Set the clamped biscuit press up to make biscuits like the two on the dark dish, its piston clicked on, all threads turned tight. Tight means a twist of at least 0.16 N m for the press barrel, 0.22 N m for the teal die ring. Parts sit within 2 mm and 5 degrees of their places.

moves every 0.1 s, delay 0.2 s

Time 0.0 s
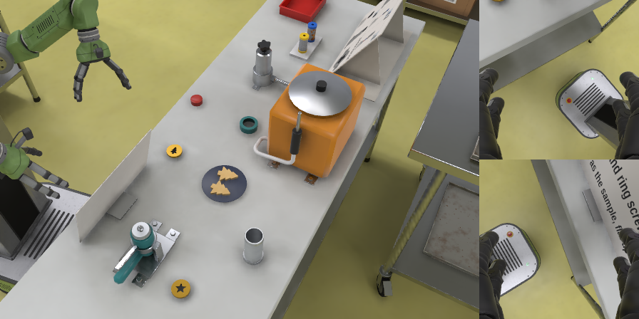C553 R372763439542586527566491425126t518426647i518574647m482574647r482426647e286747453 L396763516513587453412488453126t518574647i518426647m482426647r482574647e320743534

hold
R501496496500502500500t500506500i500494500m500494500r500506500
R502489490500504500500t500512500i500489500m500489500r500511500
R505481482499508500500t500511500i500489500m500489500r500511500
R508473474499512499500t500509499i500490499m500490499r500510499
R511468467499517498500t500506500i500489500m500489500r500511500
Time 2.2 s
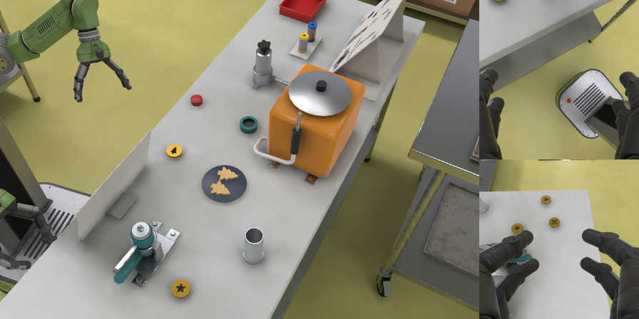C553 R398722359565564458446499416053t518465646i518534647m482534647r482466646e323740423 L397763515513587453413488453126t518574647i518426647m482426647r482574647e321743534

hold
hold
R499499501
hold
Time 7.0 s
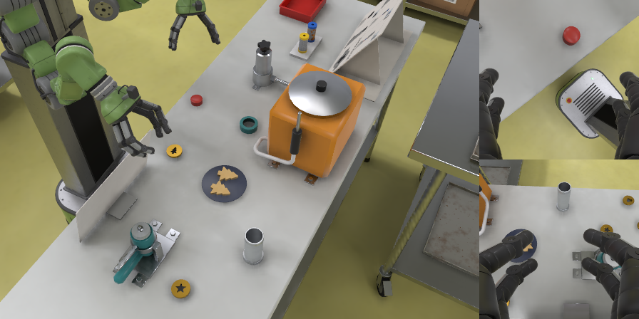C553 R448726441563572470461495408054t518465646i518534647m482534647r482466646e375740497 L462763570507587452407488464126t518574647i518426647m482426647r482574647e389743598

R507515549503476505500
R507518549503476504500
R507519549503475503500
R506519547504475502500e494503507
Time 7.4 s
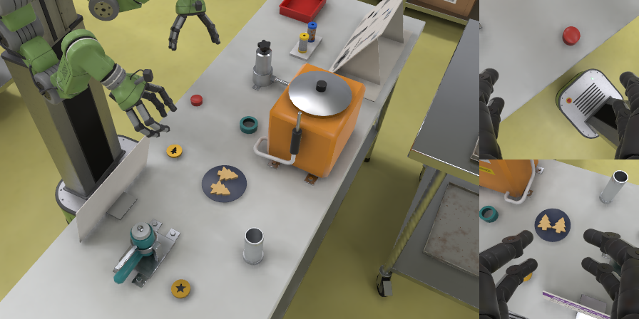C553 R452733462563577492493496400054t518465646i518534647m482534647r482466646e371740502 L462763570507587452407488464126t518574647i518426647m482426647r482574647e389743598

R506521547504475501500e495505506
R507522547504475500500e495507506
R507523546504475498500e496508505 Le500500500
R507524546504476497500
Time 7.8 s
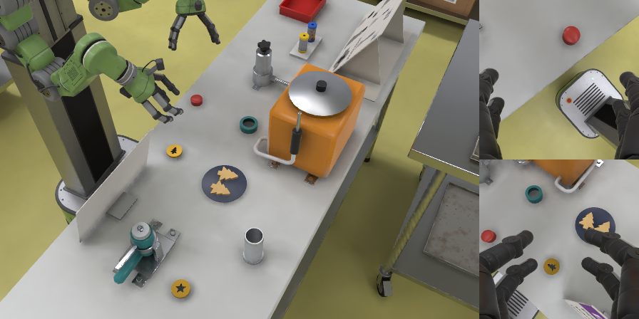C553 R454742483559579518528500404054t518465646i518535647m482534647r482466646e369742505 L462763571507587452407488464126t518574647i518426647m482426647r482574647e389743598

R507525546505476497500
R507526545505477496500
R506527544505478495500
R506528544505480494500
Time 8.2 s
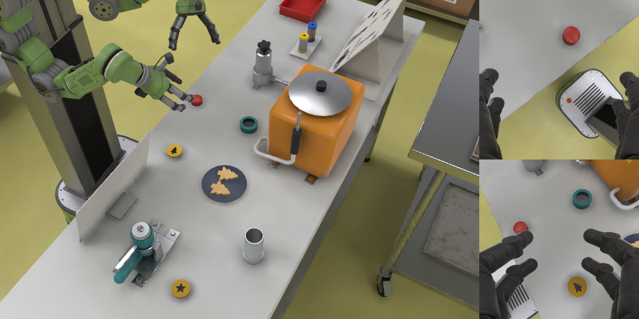C553 R457752503551575542559504420054t518465646i518535647m482534647r482466646e367746507 L462763571507587452407488464126t518574647i518426647m482426647r482574647e389743598

R506529543505481494500
R506530542505482494500
R506528538505485494500
R505526533504488494500
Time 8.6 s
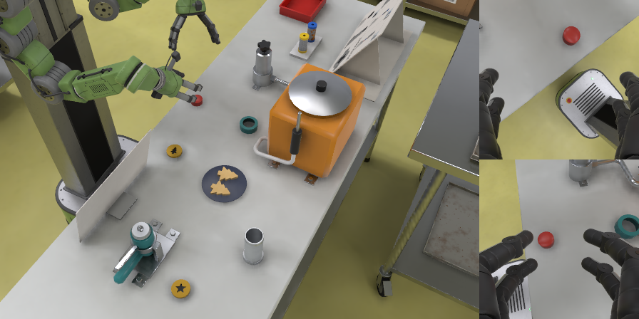C553 R460764522542568560580503441054t518465646i518535647m482534647r482466646e366749508 L462763571507587452407488464126t518574647i518426647m482426647r482574647e389743598

R503520525503492496500
R502513517502495497500
R500507509501497498500
hold
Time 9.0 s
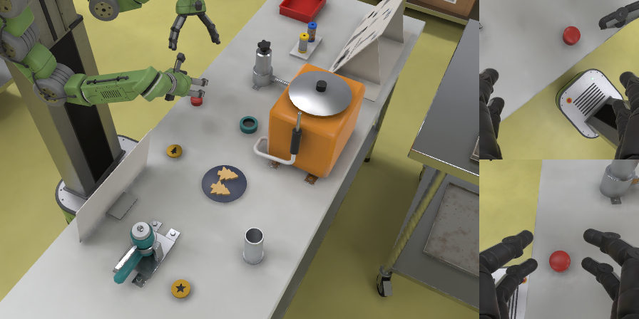C553 R462773535536563569589500454054t518465646i518535647m482534647r482466646e366751509 L462763571507587452407488464126t518574647i518426647m482426647r482574647e389743598

hold
hold
hold
hold
hold
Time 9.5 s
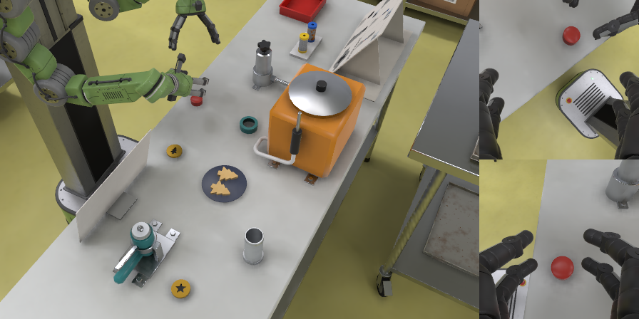C553 R462774536535562570590499455054t518465646i518535647m482534647r482466646e366751509 L462763571507587452407488464126t518574647i518426647m482426647r482574647e389743598

hold
hold
hold
hold
R499499500
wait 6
R502508503
R505516505
R505523504
R502527503
R500524501
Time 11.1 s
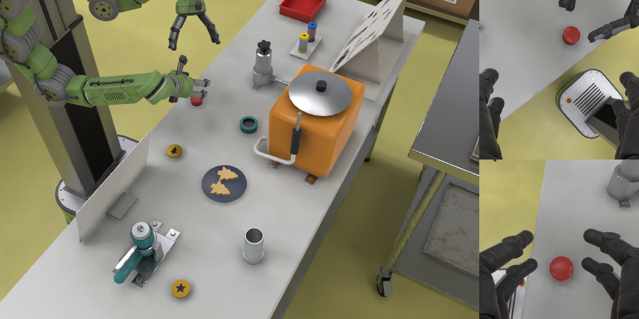C553 R463779538535562571590500456054t518465646i518535647m482534647r482466646e367752509 L462763571507587452407488464126t518574647i518426647m482426647r482574647e389743598

R499519500
R499514500
R499509500
R499504500
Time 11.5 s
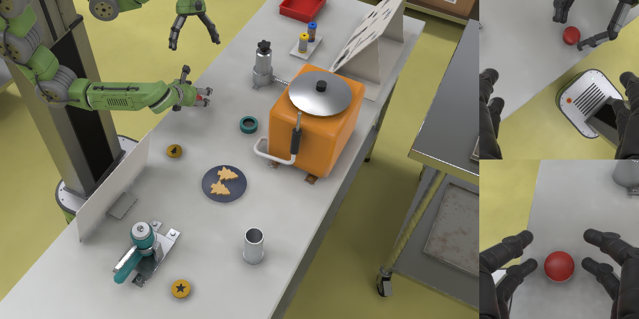C553 R464789538535562571590500456054t518465646i518535647m482534647r482466646e366752509 L462763571507587452407488464126t518574647i518426647m482426647r482574647e389743598

hold
hold
hold
Rm500490501r500510501
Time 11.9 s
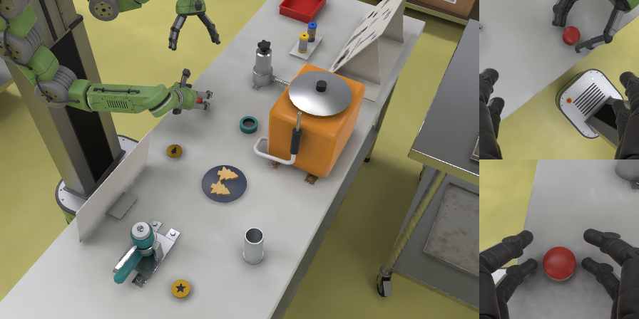C553 R464791538535562570590500455054t518465646i518535647m482534647r482466646e366753509 L462763571507587452407488464126t518574647i518426647m482426647r482574647e389743598

Rm500493502r500507502
Rm500493502r500507502
Rm500492501r500508501
Rm500490500r500510500
Rm500489499r500511499
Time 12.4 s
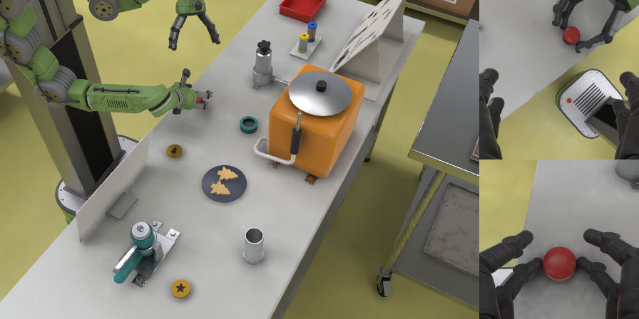C553 R464791538535562570590500455054t518465646i518535647m482527649r482473649e366753509 L462763571507587452407488464126t518574647i518426647m482426647r482574647e389743598

Rm500488499r500512499
Rm500488498
Rr500512498
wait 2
R500491500500502500500
R500481498500504500500
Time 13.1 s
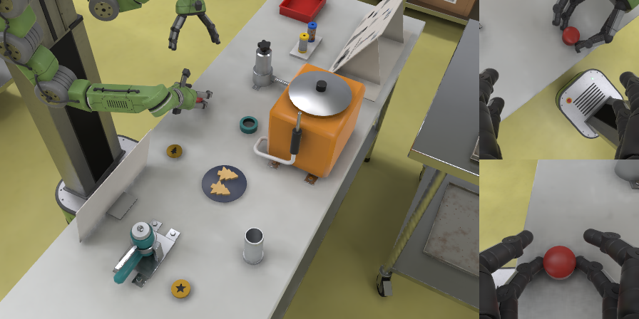C553 R464791538535562570590500455054t518465646i518535647m482526650r482475650e366753509 L462763571507587452407488464126t518574647i518426647m482426647r482574647e389743598

R502469489500508500500
R503463479500513500500
R504461468500517500500
R504464461501520499500
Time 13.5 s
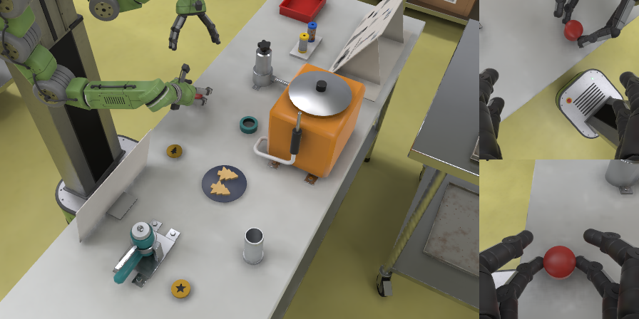C553 R465781534541562567585500448054t518465646i518535647m482526650r482475650e364751509 L462763571507587452407487464126t518574647i518426647m482426647r482574647e389743598

R504468456500521499500
R503471453500522500500
R502474452500524500500
R501477451500525500500
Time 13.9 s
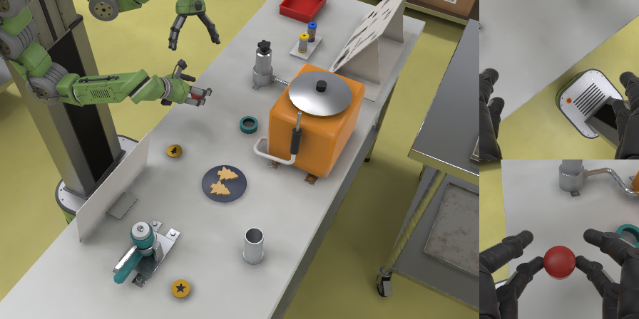C553 R467766517559561552566499425054t518465646i518535647m482526650r482475650e361750510 L462763571507587452407487464126t518574647i518426647m482426647r482574647e389743598

R500479450500526500500
R499481449500527500500
R497483448499528500500
R496484447499528499500
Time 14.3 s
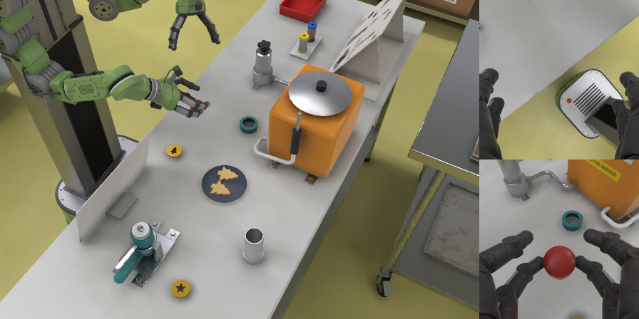C553 R468757495574561528535501406054t518465646i518535647m482526650r482475650e360748511 L462763571507587452407487464126t518574647i518426647m482426647r482574647e389743598

R495487448499528499500
R494488448499528500500
R493490447500529500500
R492491447500529500500
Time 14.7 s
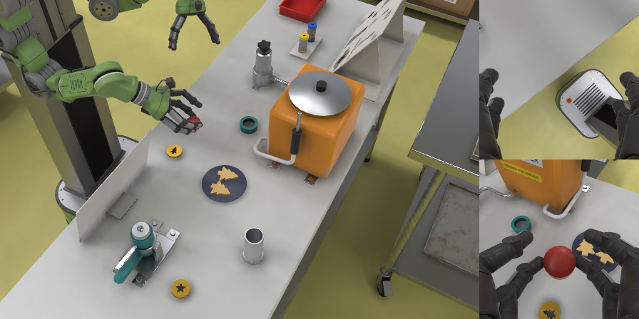C553 R467751472579561496495500400054t518465646i518535647m482526650r482475650e360748511 L462763571507587452407488464126t518574647i518426647m482426647r482574647e389743598

R490493447499529500500
R489494447499529500500
R488495447499528500500
R499499500500500500500
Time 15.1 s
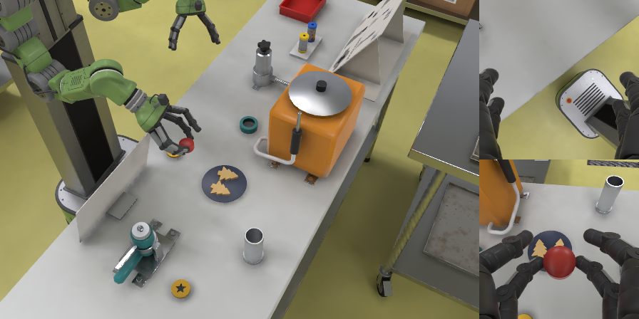C553 R463748448571561465455501411054t518465646i518535647m482526650r482475650e365747508 L462763571507587452407488464126t518574647i518426647m482426647r482574647e389743598

hold
R501501514
hold
hold
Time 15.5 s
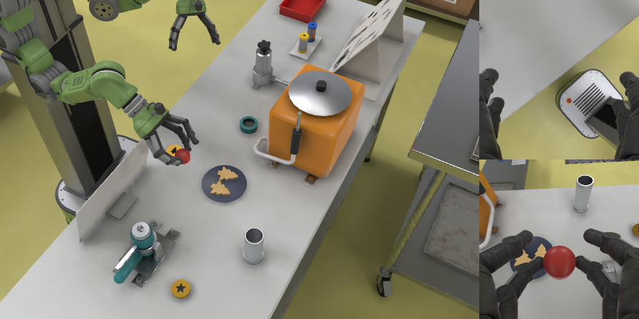C553 R462747445569561462450501413054t518465646i518535647m482526650r482475650e365746508 L462763570507587452407488464126t518574647i518426647m482426647r482574647e389743598

R500499500
R500492499500501500500
R498485496500503500500
R493485485500507500500
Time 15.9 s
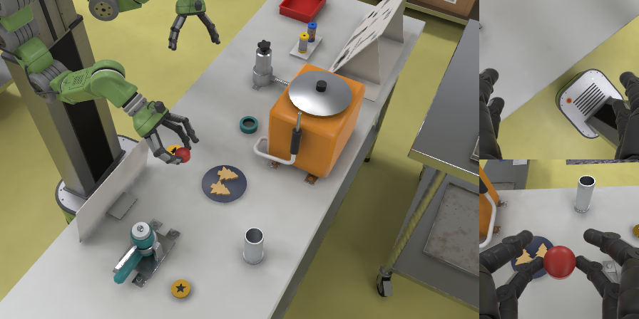C553 R462747445569562462450501413054t518465646i518535647m482526650r482475650e365746508 L462763570507587452407488464126t518574647i518426647m482426647r482574647e389743598

R488489471500512500500
R485495461500516500500
R483502456500519500500
R482506454499522500500
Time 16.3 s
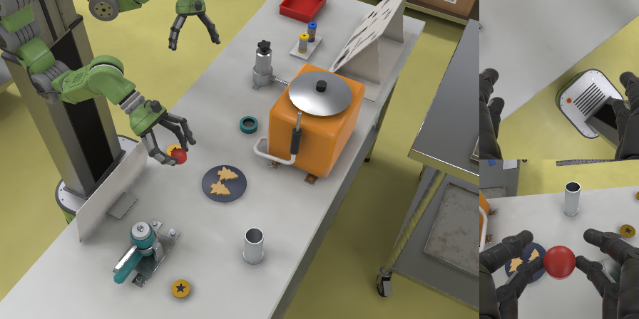C553 R459741436563561453440501420054t518465646i518535647m482526650r482475650e369745504 L462763571507587452407488464126t518574647i518426647m482426647r482574647e389743598

R483508454499523500500
R483509455499524500500
R483510455500524500500
R483510454500523500500
